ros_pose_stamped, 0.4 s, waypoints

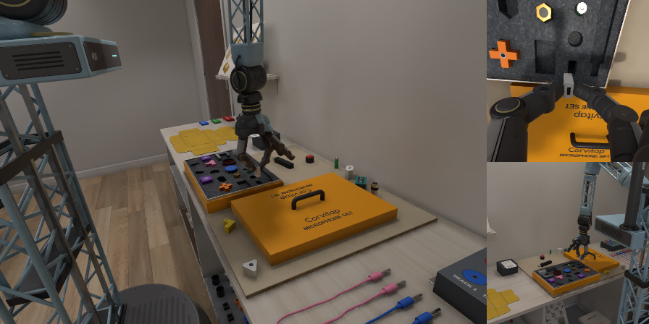R 547 64 881, 2 1 -100, 98 21 2, 10, tips 0 -17 176, 30 113 166, 0 16 178, -30 118 163. Base. Camera 353 -745 1242, 17 91 -39, 97 -22 -9
pose: {position: {x: 0.5466, y: 0.0635, z: 0.8807}, orientation: {x: 0.630, y: 0.777, z: 0.009, w: 0.005}}
gripper: {position: 0.0096}
thumb: {thumb_x: 0.0000, thumb_y: -0.0165, thumb_z: 0.1758}
index: {index_x: 0.0303, index_y: 0.1133, index_z: 0.1658}
middle: {middle_x: 0.0000, middle_y: 0.0164, middle_z: 0.1781}
ring: {ring_x: -0.0303, ring_y: 0.1181, ring_z: 0.1628}
base: {forward: 0.0000, left: 0.0000, turn_left: 0.000}

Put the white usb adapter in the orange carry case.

pose: {position: {x: 0.5530, y: 0.0755, z: 0.8689}, orientation: {x: 0.643, y: 0.766, z: 0.010, w: 0.009}}
gripper: {position: 0.0000}
thumb: {thumb_x: 0.0000, thumb_y: -0.0139, thumb_z: 0.1750}
index: {index_x: 0.0303, index_y: 0.1137, index_z: 0.1652}
middle: {middle_x: 0.0000, middle_y: 0.0118, middle_z: 0.1762}
ring: {ring_x: -0.0303, ring_y: 0.1179, ring_z: 0.1632}
base: {forward: 0.0001, left: 0.0000, turn_left: 0.000}
